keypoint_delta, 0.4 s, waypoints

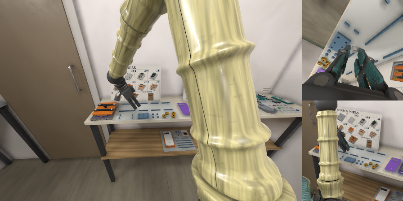R -105 355 593, 39 90 19, -43 -1 90, 21. Base. Head -35 28. Camera 432, 0 48 88, 100 0 0

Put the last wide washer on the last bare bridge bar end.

R391493513498500479520500472 B500500500
